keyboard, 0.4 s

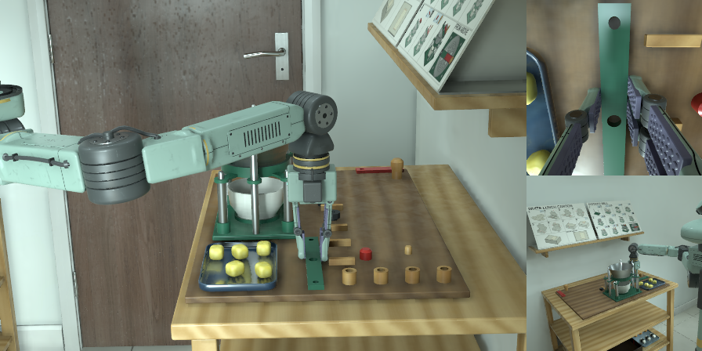R 71 557 1397, 0 100 0, 100 0 -2, 26. Base. Camera 589, -1 29 96, 100 3 0

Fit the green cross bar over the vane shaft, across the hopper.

> d2 r31 w9 x25
